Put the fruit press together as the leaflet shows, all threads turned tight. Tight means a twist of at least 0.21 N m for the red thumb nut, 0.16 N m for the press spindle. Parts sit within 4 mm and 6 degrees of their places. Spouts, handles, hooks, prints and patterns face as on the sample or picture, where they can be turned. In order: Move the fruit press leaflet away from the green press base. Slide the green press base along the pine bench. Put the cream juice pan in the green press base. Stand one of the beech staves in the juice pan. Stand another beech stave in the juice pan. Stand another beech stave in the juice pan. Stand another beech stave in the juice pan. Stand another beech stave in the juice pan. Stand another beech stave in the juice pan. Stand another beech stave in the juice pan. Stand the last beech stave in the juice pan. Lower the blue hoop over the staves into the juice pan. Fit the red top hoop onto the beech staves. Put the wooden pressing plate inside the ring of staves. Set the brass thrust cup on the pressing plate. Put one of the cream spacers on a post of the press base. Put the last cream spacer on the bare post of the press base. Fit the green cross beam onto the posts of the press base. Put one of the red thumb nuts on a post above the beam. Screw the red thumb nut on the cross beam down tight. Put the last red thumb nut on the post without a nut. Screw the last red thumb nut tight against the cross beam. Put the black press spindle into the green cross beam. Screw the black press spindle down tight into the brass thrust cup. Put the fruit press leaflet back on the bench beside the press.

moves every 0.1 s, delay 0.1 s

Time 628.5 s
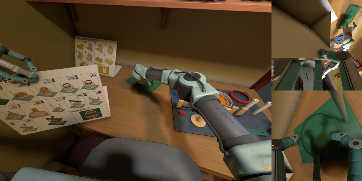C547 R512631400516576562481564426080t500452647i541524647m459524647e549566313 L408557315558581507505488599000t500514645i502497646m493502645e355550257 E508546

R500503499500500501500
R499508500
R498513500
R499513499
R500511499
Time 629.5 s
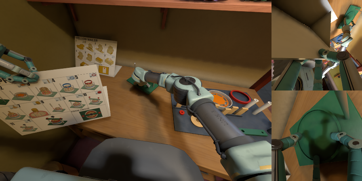C547 R511637401516577562481564426079t500452647i541522646m459522646e546571313 L408556315558581507505488599000t500514645i502497646m493502645e355550257 E508546

Ri500503500m499503500
R501502498
R501504495500499500500i500504501
R502507491m499504501
R502508488500498501500e508499501
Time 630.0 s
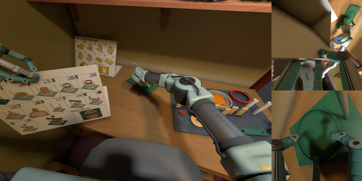C547 R511637401516576562482564426078t500452647i541521646m458522646e546571313 L408557315558581507505488599000t500514645i502497646m493502645e355550257 E508546

R502509485i501507501e509498501
R502510483499498500500i502509501e508497501
R501510481i504510501m499508501
R501509479498498500500i506512501m498510501
R501509477i508515501m498514501
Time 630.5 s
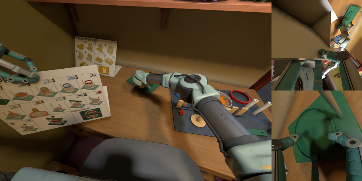C547 R512638397514576564484565426072t500452647i537514646m459516646e551569313 L408557315558581507505488599000t500514645i502497646m493502645e355550257 E508546

R501508474498498501500i509520500m498516500
R501507470498498500500i511524500m498520500
R500507465496498500500i514527500m497522500
R499506460i517530499m496524500
R498505455493498500500i521534499m495527500
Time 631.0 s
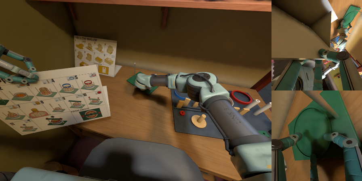C547 R513638391510574566486567427065t500452647i531508645m460511646e558566310 L408557314558581507505488599000t500514645i502497646m493502645e355549254 E508546

R497505451491498499500i524537498m494530500
R497505449489498499500i528540497m492532500
R498505449489498500500i531542495m490534499
R499505448488497500500i534544494m488535498
R499506447488497500500i536545492m486537497
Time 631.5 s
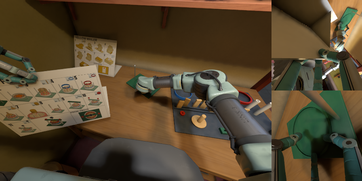C547 R513638382507576564488565425062t500452647i529510645m464512646e564564310 L408557313558581507505488599000t500514645i502497646m493502645e355549253 E508546

R499506444487496500500i538544492m484538497
R499507443487496500500i538545492m482539496
R500507442487496500500i538545492m478539496
R500507440486496500500i538546492m476540495
R500507439486496500500i539547491m474542494
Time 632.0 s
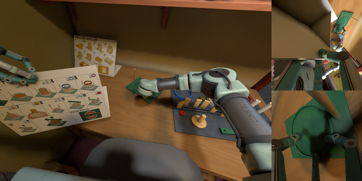C547 R513638370504580559492559420062t500452647i529514645m466515646e570561309 L408557313558581507505488599000t500514645i502497646m493502645e355549253 E508546

R500508438485495499500i540547491m473543493
R501508436485495499500i540548490m471545491
R501508434484494499500m469546490
R501497496501500500500t500504500i535546492m471545492
R501497503502501500500t500506500i534546492m472545492
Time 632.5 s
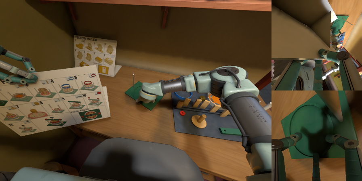C547 R513638357500585552497552415063t500452647i530515645m468517646e575559308 L408557313558581507505488599000t500514645i502497646m493502645e355549253 E508546

Rt500505500m471542491
Ri528531491m473528491
R501508492i529525492m474523493
Ri529522493m475519494
Ri528518495m475515496
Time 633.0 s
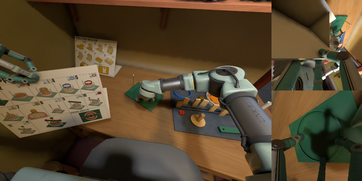C547 R513635365501582557496557418084t500457647i534540645m466542644e574559311 L408557315558581507505488599000t500514645i502497646m493502645e355550257 E508546

Ri528516496m475512497
Ri527513497m476510498
Ri526511497m478509498
Ri525510498m480508499
Ri522509499m482506499
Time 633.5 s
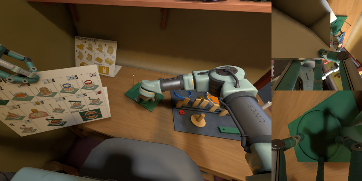C547 R513635364501583556496556417085t500457647i539536646m461538646e574559311 L408557315558581507505488599000t500514645i502497646m493502645e355550257 E508546

Ri519508499m485505499
Ri517507500m488504499
Ri515505500m490503499
Ri513504501m493502500
Ri512503501m494500500
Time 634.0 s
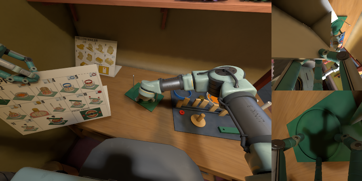C547 R512636363502584555496555416084t500457647i543532647m456532647e574559312 L408557315558581507505488599000t500514645i502497646m493502645e355550257 E508546

Ri510501501m495498500
Ri509499501m497497500
Ri507498501m498495501
Ri504498500m500494500
Ri501499500m502495500
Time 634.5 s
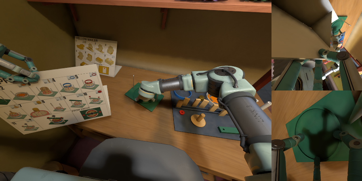C547 R512636363502584555497555416084t500457647i548525648m454526647e574559312 L408557315558581507505488599000t500514645i502497646m493502645e355550257 E508546

Ri498499500m505496500
Ri495499500m507497499
Ri493499500m507498499
Ri492499499
Ri492499499
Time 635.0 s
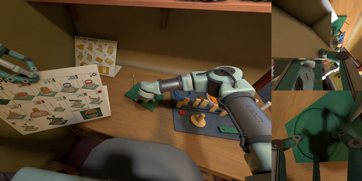C547 R512637363503584555497555416075t500457647i544522648m461521646e573559312 L409557315558581507505488599000t500514645i502497646m493502645e355550257 E508546

R503499499i492500499m501500500
R503494500i494500500
R502489500498500502500
R500485499494501501500i500499500
R498485497488502500500i501500500
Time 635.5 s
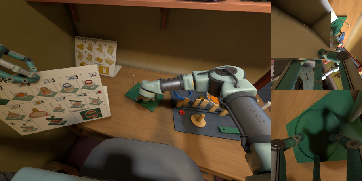C547 R513636363502584554496554416069t500457647i535522647m463521646e574559311 L408557315558581507505488599000t500514645i502497646m493502645e355550257 E508546

R497489498482502500500
R498495501479502501500
R499502503477503502500
R500506503478503502500
R501510502481502502500
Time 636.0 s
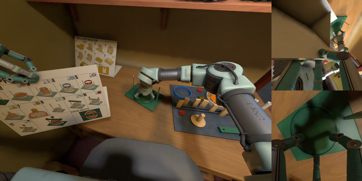C547 R512634363503596529493529405069t500457647i536521647m463521646e570556312 L408557315558581507505488599000t500514645i502497646m493502645e355550257 E508546

R500510500486501502500
R501506499492500501500
hold
hold
R501499499
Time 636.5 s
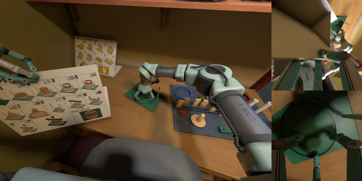C547 R512637363501599513491513401069t500457647i536521647m463521646e565559313 L408557315558581507505488599000t500514645i502497646m493502645e355550257 E508546

hold
hold
R502498499502500500500
R502498498505500500500
R502502498
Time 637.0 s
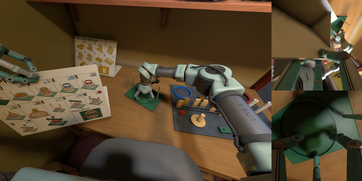C547 R512637363502599514491514401069t500457647i536521647m463521646e565559313 L408557315558581507505488599000t500514645i502497646m493502645e355550257 E508546

R501507497
R501510498
R501509499
hold
hold
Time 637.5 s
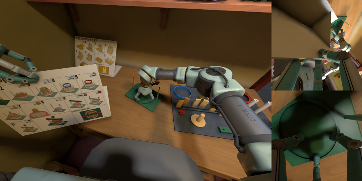C547 R512639363502598517491517402069t500457647i537522646m463521646e566560313 L408557315558581507505488599000t500514645i502497646m493502645e355550257 E508546

R501504499
hold
Rm500501501
Ri500500501
R501504496
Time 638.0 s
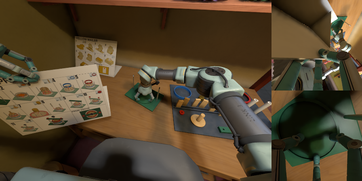C547 R512639363502599517491517402069t500457647i537521646m463521646e565560313 L408557315558581507505488599000t500514645i502497646m493502645e355550257 E508546

R501505492
R502506488501499500500i500500501
R502506486500498500500m500503501
R502506483500497500500i501504501
R502506482i502506501m500506501
